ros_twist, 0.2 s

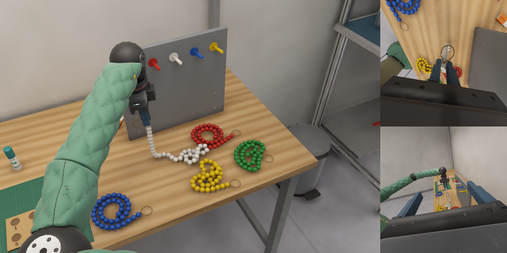R 603 -443 529, 48 87 -7, 88 -48 3, 110. L 852 70 202, -6 -9 -99, 74 -67 2, 14. Camera 236 500 859, 52 -51 -68, -72 -69 -3

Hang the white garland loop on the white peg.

right_twist: {linear: {x: 0.000, y: 0.000, z: 0.000}, angular: {x: 0.00, y: 0.00, z: 0.00}}
right_gripper: {position: 0.110}
left_twist: {linear: {x: -0.075, y: -0.097, z: 0.127}, angular: {x: 0.08, y: -0.07, z: -0.73}}
left_gripper: {position: 0.000}
